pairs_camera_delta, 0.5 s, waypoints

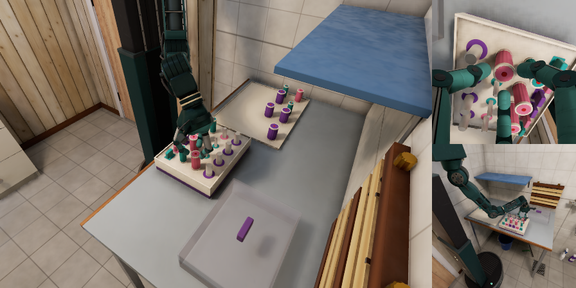R -61 17 709, -5 73 68, -68 -52 52, 38, tips 0 -28 152, 24 14 152, -23 14 152. Base. Camera 1468, 4 -73 -68

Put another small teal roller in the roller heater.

position x=+68 y=-61 z=+28 rotation rx=+0.1 ry=-4.6 rz=-4.4 grip=+1 thumb thumb_x=+0 thumb_y=+0 thumb_z=+0 index index_x=+0 index_y=+0 index_z=+0 middle middle_x=+0 middle_y=+0 middle_z=+0 | base forward=+0 left=+0 turn_left=+0.0
